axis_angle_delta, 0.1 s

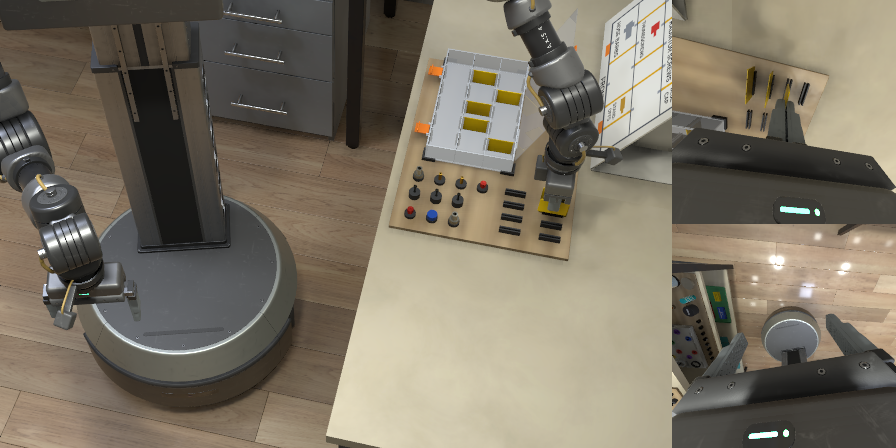R 519 -52 156, 0 0 -100, 0 -100 0, 110. L 301 752 78, 1 5 -100, 95 -30 0, 1. Base. Camera 1341 258 1554, -57 5 -82, 8 100 1

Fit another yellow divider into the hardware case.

right position: 0.0 0.0 0.0; rotation: 0.60 -0.80 0.04 0.1
left position: -3.1 -2.4 2.2; rotation: -0.95 -0.19 -0.26 0.1; gripper: 0.0
base: 0.0 0.0 0.0
